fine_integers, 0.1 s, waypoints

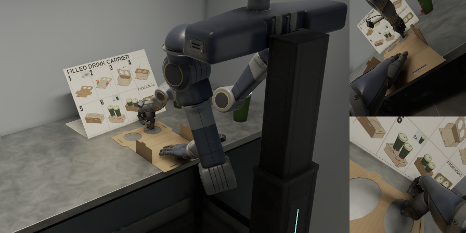R 669 -49 845, 6 1 -100, 100 -1 6, 11, tips 17 26 105, 18 62 107, 6 43 71, -10 40 63, -21 39 56. L 347 4 816, 22 -4 -98, -98 0 -22, 30, tips 56 -104 74, 27 -143 98, 4 -154 101, -18 -145 98, -40 -123 86. Base. Camera -811 948 1727, 71 -56 -42, -62 -79 -1
66862,-4936,84545,22085,21821,699,1133,1712,2624,10514,1849,6185,10696,627,4329,7071,-988,4010,6274,-2086,3924,5627,34747,401,81630,-21185,21254,-2763,2971,5602,-10380,7435,2749,-14301,9758,441,-15402,10095,-1753,-14482,9776,-4005,-12275,8554,0,0,0

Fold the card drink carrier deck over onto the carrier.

66790,-4983,84339,22105,21832,650,0,1769,2921,10504,1907,5727,10586,626,4329,6842,-991,4012,6044,-1996,3989,5405,34388,474,81027,-21423,21520,-2337,1560,5603,-10418,7458,2647,-14303,9655,623,-14463,11051,-1767,-14132,10090,-4003,-12301,8463,2,-30,-2
